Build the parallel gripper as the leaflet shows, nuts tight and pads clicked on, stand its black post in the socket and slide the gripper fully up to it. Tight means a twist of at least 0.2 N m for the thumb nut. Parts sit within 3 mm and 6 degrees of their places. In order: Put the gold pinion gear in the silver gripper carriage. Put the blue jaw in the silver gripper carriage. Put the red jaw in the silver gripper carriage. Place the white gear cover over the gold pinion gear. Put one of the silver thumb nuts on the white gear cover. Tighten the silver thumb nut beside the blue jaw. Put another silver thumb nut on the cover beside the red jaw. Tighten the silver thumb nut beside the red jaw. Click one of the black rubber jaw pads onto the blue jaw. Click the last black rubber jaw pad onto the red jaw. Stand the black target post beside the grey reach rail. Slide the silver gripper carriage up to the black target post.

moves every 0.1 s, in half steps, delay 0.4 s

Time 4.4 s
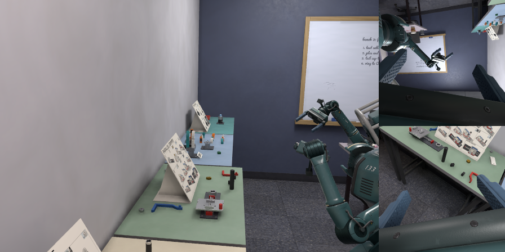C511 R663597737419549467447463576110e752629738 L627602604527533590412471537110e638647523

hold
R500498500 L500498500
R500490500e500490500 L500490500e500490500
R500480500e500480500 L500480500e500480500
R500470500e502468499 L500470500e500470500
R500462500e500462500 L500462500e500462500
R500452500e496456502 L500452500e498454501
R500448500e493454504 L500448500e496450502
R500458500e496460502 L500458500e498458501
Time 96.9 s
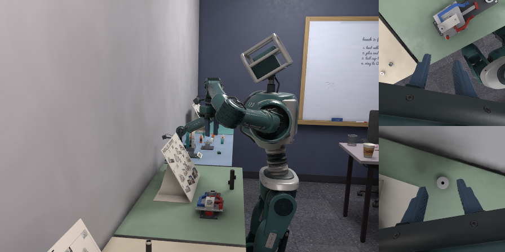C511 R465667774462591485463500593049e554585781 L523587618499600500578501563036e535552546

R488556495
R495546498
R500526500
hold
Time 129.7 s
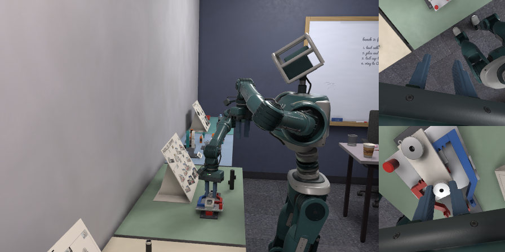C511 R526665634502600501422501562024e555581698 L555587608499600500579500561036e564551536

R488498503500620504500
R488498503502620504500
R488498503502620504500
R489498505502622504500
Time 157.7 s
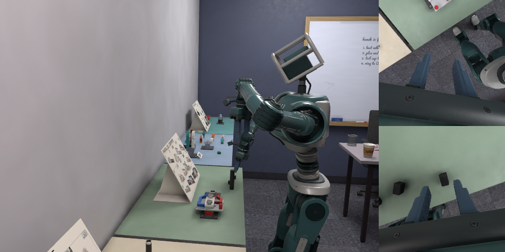C511 R567668743474596509531500595039e626574783 L555587608500600500579500561036e564552536

R495546504
R501528502
hold
hold
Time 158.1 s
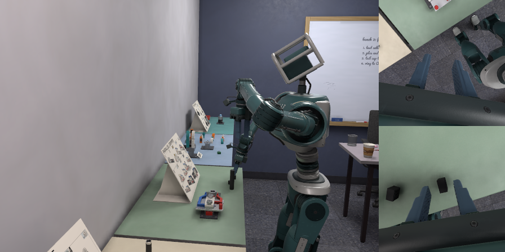C511 R565674744474596508528500596039e623575783 L555587608500600500579500561036e564552536

R500500500
R500500500500500500461
hold
hold
hold
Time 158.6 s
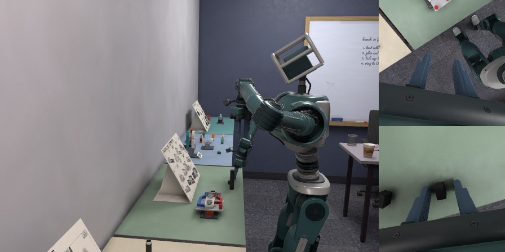C511 R565679745473596508528500596039e620577783 L555587608500600500579500561036e564552536

hold
hold
hold
hold
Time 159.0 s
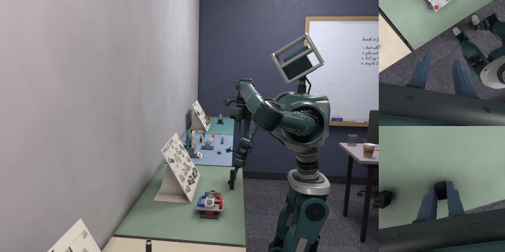C511 R565679745473596507527500596013e620577783 L555587608500600500579500561036e564552536

R500484500
R497466495500496500500
R483448470500480500500
R468440440500464500500
R458442418500454500500
R455452413500450500500
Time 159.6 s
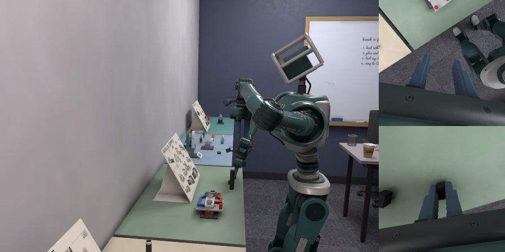C511 R565677745473596507527500596013e622576783 L555587608500600500579500561036e564552536

R453456409500450500500
R454458407500450500500e418490478
R453462405498450501500e411486468
R451468406498450501500e409486460
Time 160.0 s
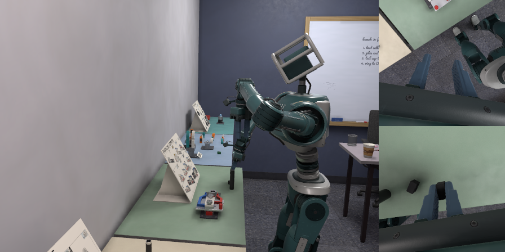C511 R559666734473596502506500600013e617575782 L555587608500600500579500561036e564552536

R451474406501452502500e408484454
R451478406501452502500
R451484404500450500500
R451490404498452501500
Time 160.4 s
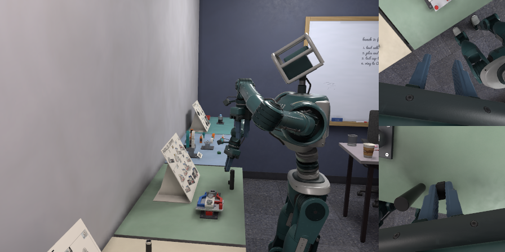C511 R550657714474596492469500595013e600573777 L555587608500600500579500561036e564552536

R450496402499452503500
R450502402501450502500e430502421
R451506404501450502500e434504416
R451510404499452503500e444512414
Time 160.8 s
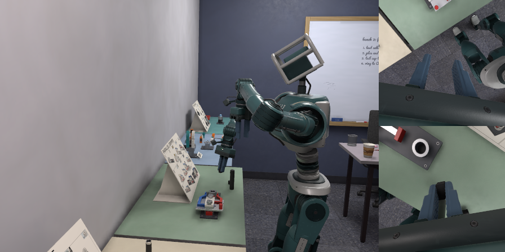C511 R540653693479596483437500578013e581571766 L555587608500600500579500561036e564552536

R451520406500452500500
R451522410499452503500
R464538431499460503500
R477542458499472503500
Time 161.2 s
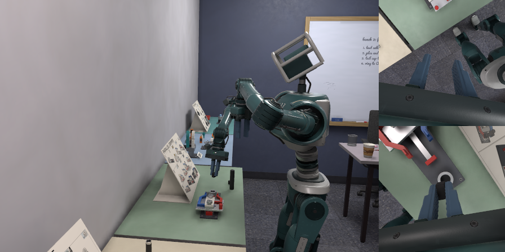C511 R528653669487596476412500547013e563573744 L555588608500600500579500561036e564552536

R489528483501486502500
hold
R499500503500500500500
hold
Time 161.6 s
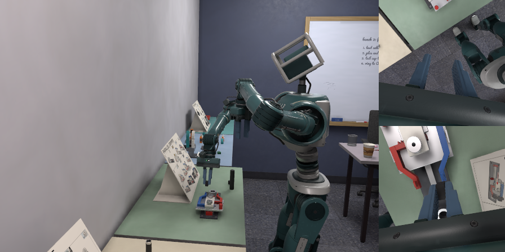C511 R521658653495596473402500520013e558578731 L555587608500600500579500561036e564551536

hold
R502508499
R505516496
R505516496
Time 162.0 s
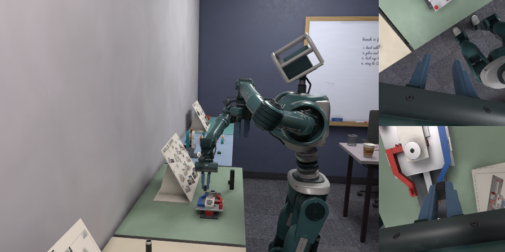C511 R520661651496596473401500514013e557581727 L555587608500600500579500561036e564551536

R502510499
R500508500
R500508500
R500506500
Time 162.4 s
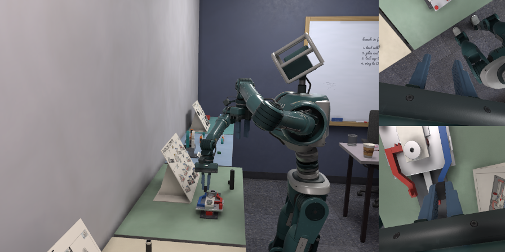C511 R520664651496596473401500514013e557582727 L555587608500600500579500561036e564551536

hold
hold
hold
R500506500
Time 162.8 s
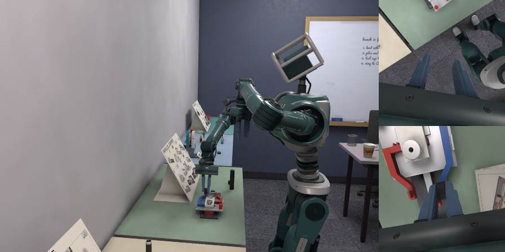C511 R520665650496596473401500514013e557583727 L555587608500600500579500561036e564551536

R500512500
R500518500
R501524502
R501526502
hold
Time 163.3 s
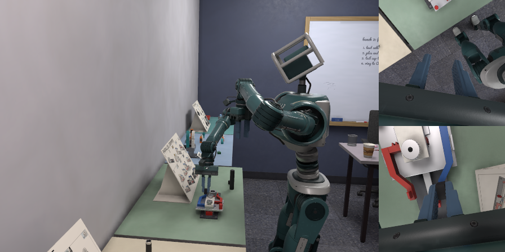C511 R520666651496596473401500514013e557584726 L555587608500600500579500561036e564551536

hold
R500514500
R498502501
R498494501
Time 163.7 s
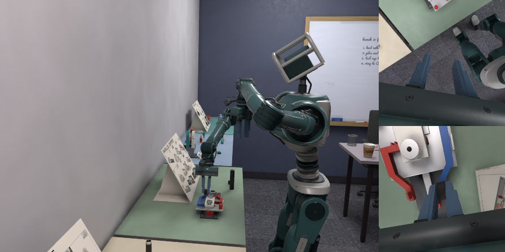C511 R520666650496596472401500514013e557584726 L555587608499600500579501561036e564551536

R500488500
R500486500
hold
hold
hold
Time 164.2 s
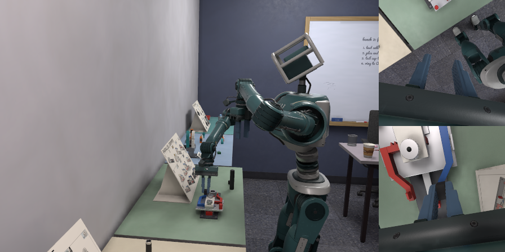C511 R520666650497596473401500514013e557583726 L555587608500600500579500561036e564551536

R499502503
R499508503498500501510
hold
hold
hold
